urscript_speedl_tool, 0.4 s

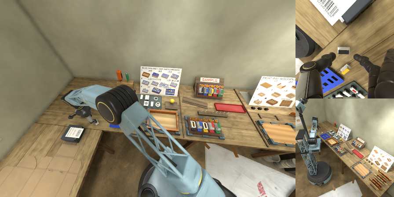R -480 771 385, 2 100 -1, -64 2 77, 54, tips 0 -39 176, 30 123 159, 0 38 178, -30 125 157. Base. Head 35 52. Camera 863, 0 79 61, 100 0 0

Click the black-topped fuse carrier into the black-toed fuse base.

speedl(in_tool([0.001, 0.001, 0.016, 0.00, 0.00, 0.00]), a=5)
rq_move(165)
set_thumb([0.000, 0.000, 0.000])
set_index([0.000, 0.000, 0.000])
set_middle([0.000, 0.000, 0.000])
set_ring([0.000, 0.000, 0.000])
set_base([0.000, 0.000, 0.000])
set_head([0.00, 0.00])
